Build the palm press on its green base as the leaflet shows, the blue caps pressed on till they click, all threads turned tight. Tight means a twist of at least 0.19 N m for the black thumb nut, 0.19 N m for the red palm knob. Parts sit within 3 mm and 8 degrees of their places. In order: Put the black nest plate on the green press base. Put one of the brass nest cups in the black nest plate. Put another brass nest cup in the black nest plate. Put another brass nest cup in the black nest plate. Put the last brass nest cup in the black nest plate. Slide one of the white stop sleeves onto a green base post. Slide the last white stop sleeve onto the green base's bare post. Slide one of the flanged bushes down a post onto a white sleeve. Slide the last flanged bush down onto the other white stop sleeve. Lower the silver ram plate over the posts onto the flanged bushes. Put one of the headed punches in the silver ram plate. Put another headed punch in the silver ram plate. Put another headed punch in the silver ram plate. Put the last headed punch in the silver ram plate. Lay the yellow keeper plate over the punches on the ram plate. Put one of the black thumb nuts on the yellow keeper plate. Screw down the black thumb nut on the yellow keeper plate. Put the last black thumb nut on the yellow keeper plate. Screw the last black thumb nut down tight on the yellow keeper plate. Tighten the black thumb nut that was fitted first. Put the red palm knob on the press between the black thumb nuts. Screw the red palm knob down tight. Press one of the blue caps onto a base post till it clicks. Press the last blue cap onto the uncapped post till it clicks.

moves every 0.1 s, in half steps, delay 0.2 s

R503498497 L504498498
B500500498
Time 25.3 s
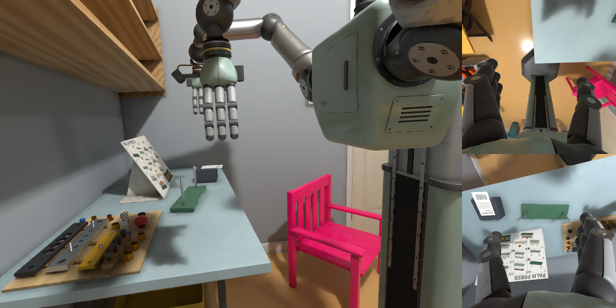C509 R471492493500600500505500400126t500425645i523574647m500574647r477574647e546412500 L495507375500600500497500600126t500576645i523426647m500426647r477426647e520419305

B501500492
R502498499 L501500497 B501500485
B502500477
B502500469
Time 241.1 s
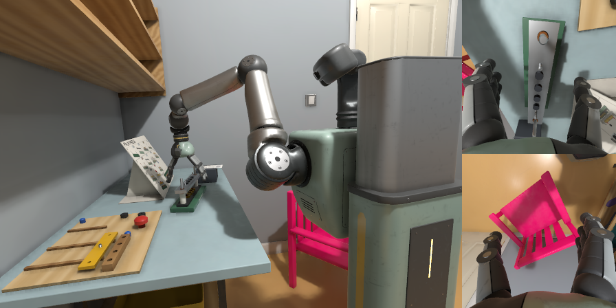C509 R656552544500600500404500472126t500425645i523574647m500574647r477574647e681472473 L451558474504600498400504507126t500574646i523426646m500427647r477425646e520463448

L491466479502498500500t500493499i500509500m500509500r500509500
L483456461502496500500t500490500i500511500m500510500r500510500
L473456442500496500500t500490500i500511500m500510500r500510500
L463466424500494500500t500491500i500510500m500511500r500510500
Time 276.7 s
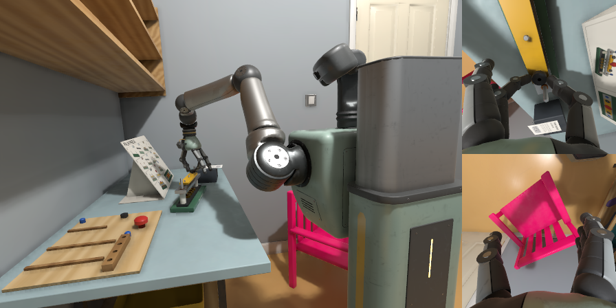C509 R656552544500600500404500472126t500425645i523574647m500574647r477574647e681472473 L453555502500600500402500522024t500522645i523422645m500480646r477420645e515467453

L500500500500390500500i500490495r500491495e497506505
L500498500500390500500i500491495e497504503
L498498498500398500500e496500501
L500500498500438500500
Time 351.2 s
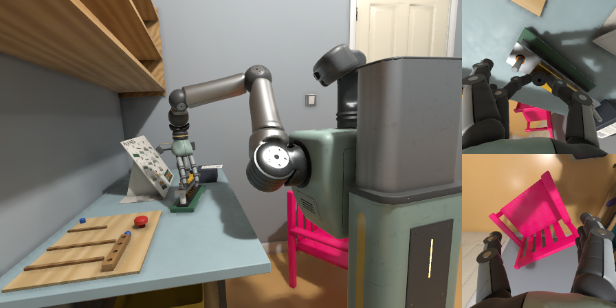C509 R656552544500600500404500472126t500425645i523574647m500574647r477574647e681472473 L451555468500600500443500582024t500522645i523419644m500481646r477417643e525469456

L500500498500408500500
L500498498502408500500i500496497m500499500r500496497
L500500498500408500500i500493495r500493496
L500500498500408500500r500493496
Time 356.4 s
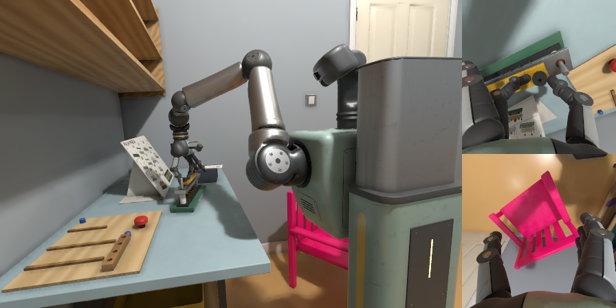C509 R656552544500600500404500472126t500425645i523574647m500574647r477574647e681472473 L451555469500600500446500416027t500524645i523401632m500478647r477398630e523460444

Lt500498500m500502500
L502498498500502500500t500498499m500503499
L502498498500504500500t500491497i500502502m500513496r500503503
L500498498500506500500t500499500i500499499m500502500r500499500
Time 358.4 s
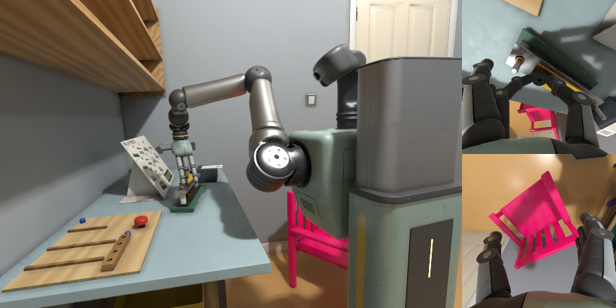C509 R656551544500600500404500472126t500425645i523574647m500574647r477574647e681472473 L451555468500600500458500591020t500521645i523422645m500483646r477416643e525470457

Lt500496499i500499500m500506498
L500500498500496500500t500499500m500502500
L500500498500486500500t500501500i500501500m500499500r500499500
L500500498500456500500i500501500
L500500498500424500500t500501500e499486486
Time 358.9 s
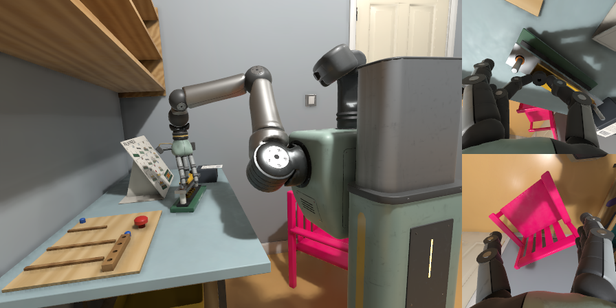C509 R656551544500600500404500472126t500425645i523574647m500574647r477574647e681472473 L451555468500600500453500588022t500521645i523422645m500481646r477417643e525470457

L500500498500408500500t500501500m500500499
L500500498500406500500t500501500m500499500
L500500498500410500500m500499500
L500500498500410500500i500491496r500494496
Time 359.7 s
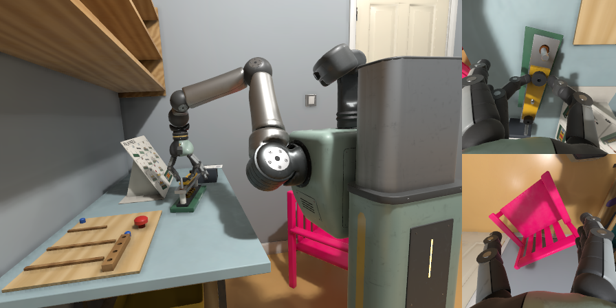C509 R656552544500600500404500472126t500425645i523574647m500574647r477574647e681472473 L451555468500600500403500477026t500523645i523415642m500479646r477411639e524464449

L500500500500408500500i500487491r500491493
L500500498500416500500i500488491r500493494
L500498498500448500500r500494495
Li500496497
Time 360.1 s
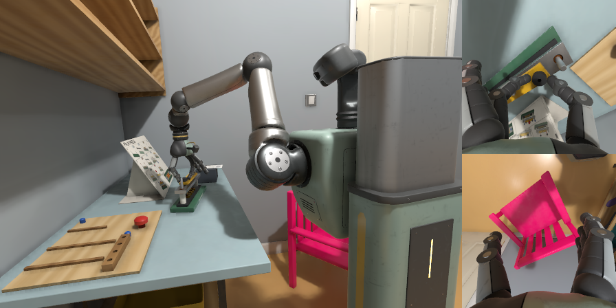C509 R656552544500600500404500472126t500425645i523574647m500574647r477574647e681472473 L451556469500600500439500421027t500523645i523403634m500479646r477402633e523461445

Li500497498r500497498
hold
Lt500498500i500499499m500501501r500499499
L500500498500502500500t500499500m500500501
L500500498500504500500t500494498i500501501m500508498r500501501
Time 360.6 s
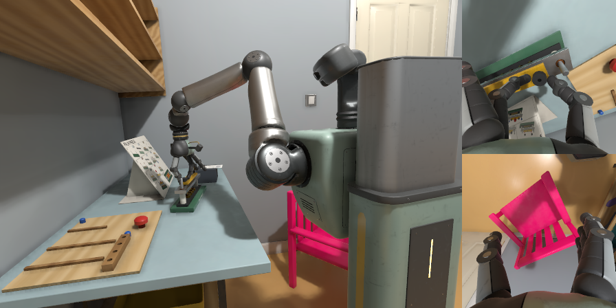C509 R656552544500600500404500472126t500425645i523574647m500574647r477574647e681472473 L451555469500600500446500416027t500523645i523398629m500478646r477398630e523461445

L500498498500506500500t500498500i500499499m500502500r500499499
L500498498500516500500t500497499m500505498r500500499e498500498
L500498498500552500500t500492498i500501501m500511497r500503503
L500498498500590500500t500490497i500505504m500514495r500506505
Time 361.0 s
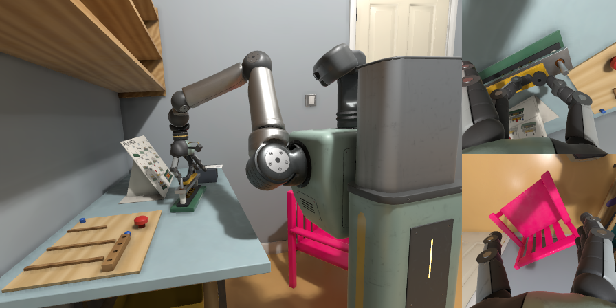C509 R656552544500600500404500472126t500425645i523574647m500574647r477574647e681472473 L451555469500600500440500420022t500521645i523399631m500481646r477399630e523461445

L500500498500608500500t500491497i500507506m500512496r500507505
L500498498500608500500i500508506r500507506
L500498498500610500500t500493498i500506505m500509497r500507505e503514522
L499498496500610500500t500494498i500505504m500508497r500507504
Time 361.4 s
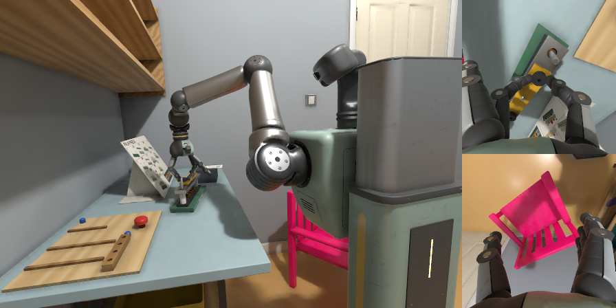C509 R656552544500600500404500472126t500425645i523574647m500574647r477574647e681472473 L451555468500600500402500481020t500520645i523406636m500483646r477406636e524464450

L499498496500610500500t500495499m500507498
L500498498500610500500t500496499i500501500m500506498r500503502
L500498498500610500500i500498498r500503502e500516518
L499498496500602500500m500505499r500502501
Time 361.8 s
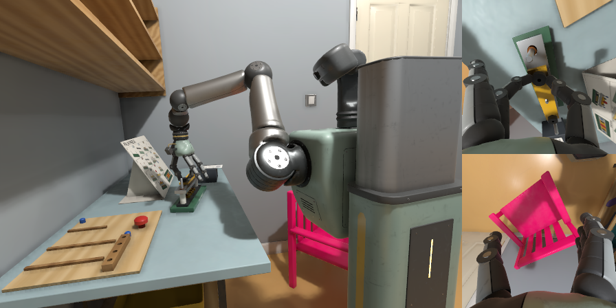C509 R656552544500600500404500472126t500425645i523574647m500574647r477574647e681472473 L451555468500600500420500560020t500520645i523411640m500482646r477413641e525468455

L499498496500564500500t500497499i500501500m500504499r500500499
L500498498500522500500r500497498
Li500501500m500503499r500495497
Lt500498499i500498499r500494497
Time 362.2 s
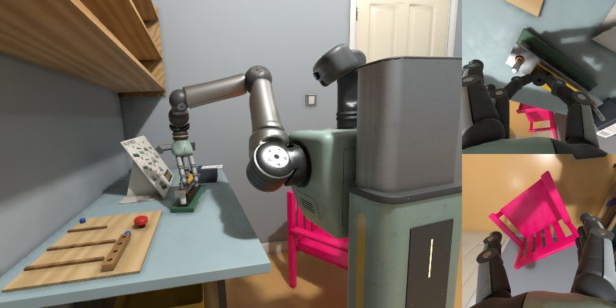C509 R656552544500600500404500472126t500425645i523574647m500574647r477574647e681472473 L451555468500600500458500591021t500520645i523411639m500482647r477414641e525470457

Lm500502499r500497498
L500500498500494500500t500499500i500499500m500501500r500501500
L500500498502484500500t500501500i500502501m500499500r500504502
L500500498502456500500
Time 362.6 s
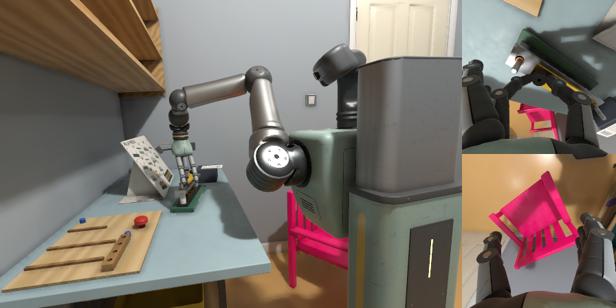C509 R656551544500600500404500472126t500425645i523574647m500574647r477574647e681472473 L451555468500600500456500590022t500521645i523409638m500481647r477410638e525470457

L500500498500426500500t500501500m500499500
L500500498500410500500t500501500m500499500e498486482
L502500498500410500500t500502500m500498500
L502498498500410500500t500502500m500498500
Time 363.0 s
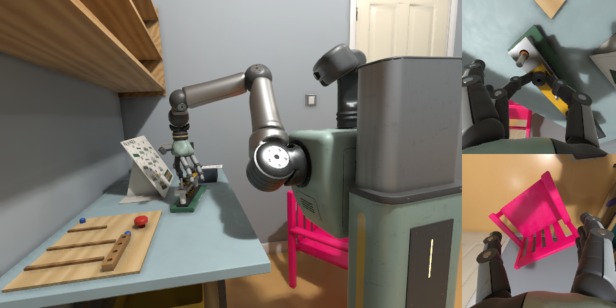C509 R656552544500600500404500472126t500425645i523574647m500574647r477574647e681472473 L451556468500600500419500558025t500522645i523411639m500480647r477413640e525468454

L500500498500410500500
L500500498502410500500i500495497r500494497
L500500498502406500500i500491494r500490494e491482475
L500498498500408498500i500490493r500489492
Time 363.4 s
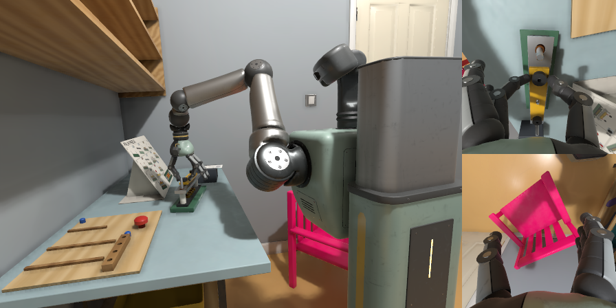C509 R656552544500600500404500472126t500425645i523574647m500574647r477574647e681472473 L451556468500600500400500494028t500524645i523410639m500478647r477411639e525465451

L498498498500410500500i500492493r500493494
L498500500500408500500i500494495
L500500500500414500500r500493494
L500498498500448500500r500492493
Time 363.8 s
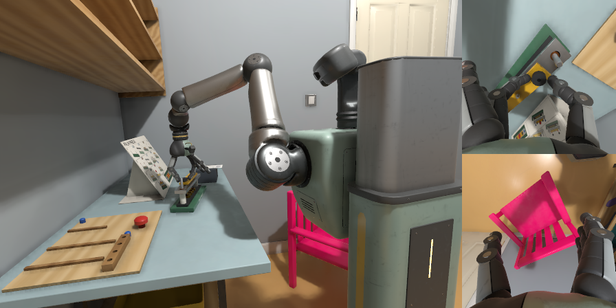C509 R656552544500600500404500472126t500425645i523574647m500574647r477574647e681472473 L451556469500600500428500431028t500524645i523400631m500478647r477404635e523462446

L499498496500482500500r500493494
Lr500497497
Lr500499499
Lt500497500m500502500
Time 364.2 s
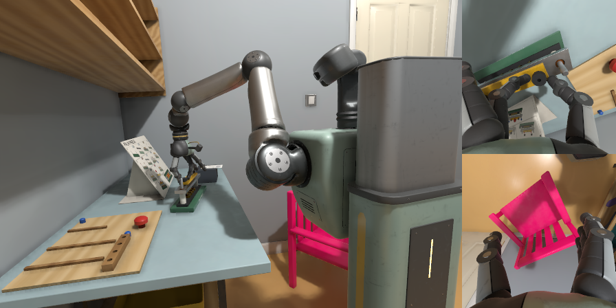C509 R656552544500600500404500472126t500425645i523574647m500574647r477574647e681472473 L451555468500600500446500416028t500524645i523398629m500478647r477397629e523461445

Lt500494500m500506500
L500500498500504500500
L500500500500508500500t500499499m500501499
L500498500502514500500t500494497i500502502m500509496r500503502
L502500498502546500500t500488495i500506505m500518492r500506505
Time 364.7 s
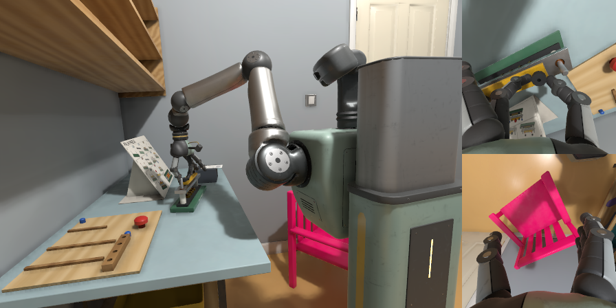C509 R656551544500600500404500472126t500425645i523574647m500574647r477574647e681472473 L451555469500600500443500418023t500521646i523398629m500481647r477397629e523461445

L502500498500580500500t500483493m500523490r500506505
L500498498500594500500t500484494i500506505r500506505e504512520
L500498498500594500500i500506505r500506505
L499498496500596500500i500507505r500507505
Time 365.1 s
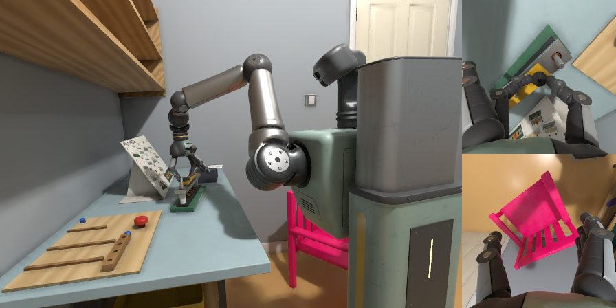C509 R656552544500600500404500472126t500425645i523574647m500574647r477574647e681472473 L451556469500600500411500455019t500520644i523403634m500483645r477403634e524463448

L499496496500594502500i500507505r500507505
L500496498500572500500r500507504
L500498498500548500500i500506503r500507504e499504506
L499498496500540500500r500506504
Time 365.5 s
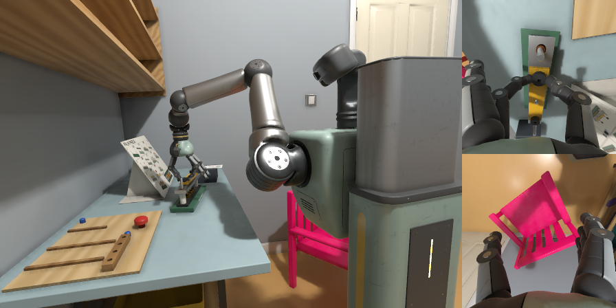C509 R656552544500600500404500472126t500425645i523574647m500574647r477574647e681472473 L451556468500600500402500519019t500520644i523410639m500483646r477411639e525466452

L499496496500536500500i500504502r500507503
L500498498500536500500i500506503
L500498498500536500500i500506503r500502501
L500496498500536500500r500503501
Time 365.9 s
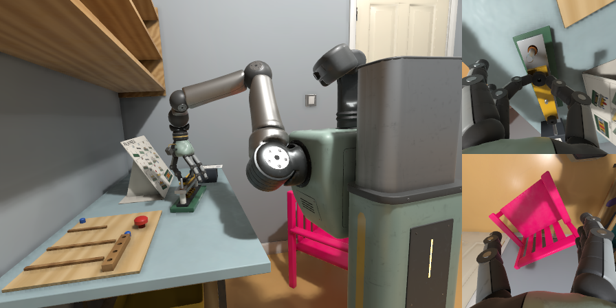C509 R656552544500600500404500472126t500425645i523574647m500574647r477574647e681472473 L451556468500600500411500546019t500520644i523416642m500483646r477419644e525467454

L500496498500536500500
L500498498502536500500i500502501m500521491
L499498496502536500500
L499496496500536502500
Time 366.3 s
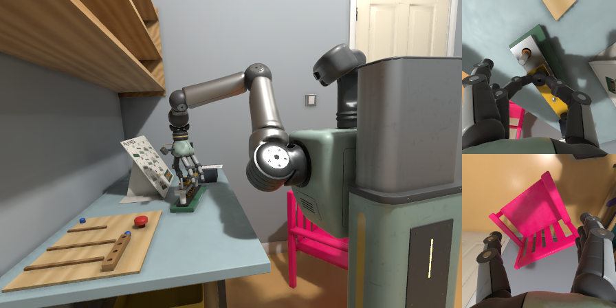C509 R656552544500600500404500472126t500425645i523574647m500574647r477574647e681472473 L451556468500600500427500569019t500520644i523421645m500483646r477422645e525469455

L500496498500536502500
L500496498500536500500e498502502
L500496498500534500500
L500496498500520500500
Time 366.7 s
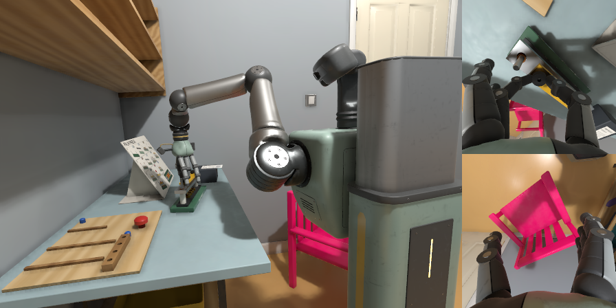C509 R656552544500600500404500472126t500425645i523574647m500574647r477574647e681472473 L451556468500600500452500588019t500520644i523422645m500483646r477423645e525470457

hold
hold
hold
hold
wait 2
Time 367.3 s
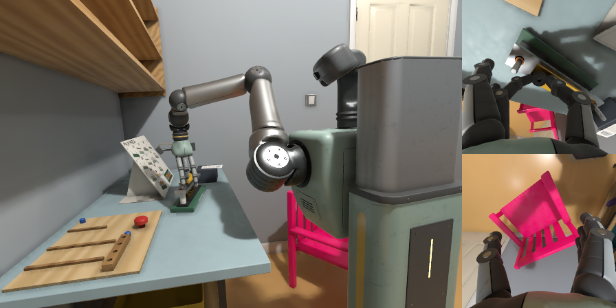C509 R656551544500600500404500472126t500425645i523574647m500574647r477574647e681472473 L451556468500600500457500590019t500520644i523422645m500483646r477423645e525470457

hold
Lt500492497m500511496
L502496498500496500500t500501500m500501500
L502496498500494500500m500499500
L499496496502486500500
L500498498502448500500t500500499m500500499
L502498498500410500500t500501500m500500499
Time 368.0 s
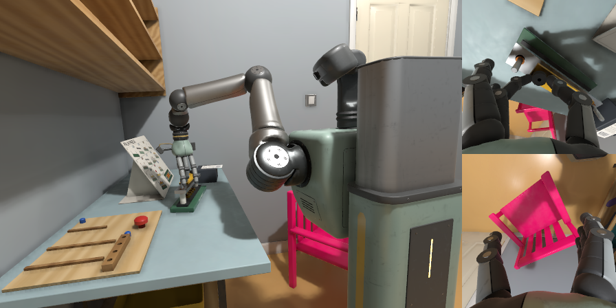C509 R656552544500600500404500472126t500425645i523574647m500574647r477574647e681472473 L451555468500600500452500588023t500522645i523422645m500481646r477423645e525470457

L502498498500392500500e499482478
L500500498500392500500
L500500498500390500500
L500500498500390498500
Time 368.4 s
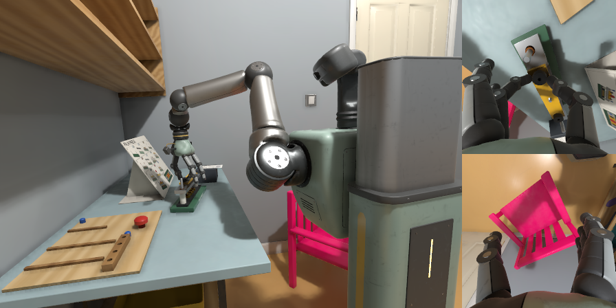C509 R656552544500600500404500472126t500425645i523574647m500574647r477574647e681472473 L451555468500600500405500532024t500523645i523422645m500481645r477422645e525466452

L500500498500388498500e493482475
L500500500500390500500
L500500500500390500500i500493497m500499501r500493497
L500498498500396500500i500492496r500492496
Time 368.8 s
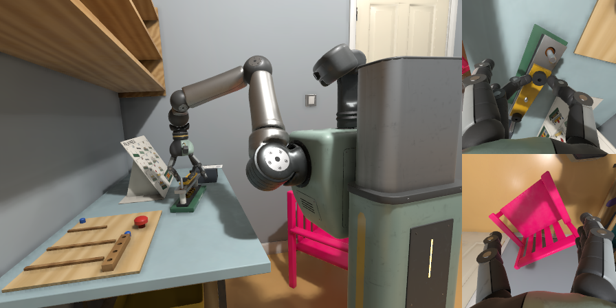C509 R656552544500600500404500472126t500425645i523574647m500574647r477574647e681472473 L451555469500600500412500452025t500523645i523422645m500481645r477422645e524463448

L500498498500436500500
hold
L500500498500498500500i500491494m500499500r500491495
Li500488492r500487492
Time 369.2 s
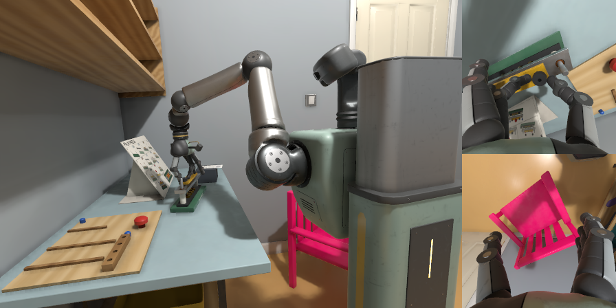C509 R656551544500600500404500472126t500425645i523574647m500574647r477574647e681472473 L451555469500600500446500416026t500523645i523414641m500479646r477415641e523461445

Lt500499500i500484488m500501500r500484489
L500500498502502500500t500495500m500504500
L500500498502504500500
L500498498500506500500t500501500m500504500
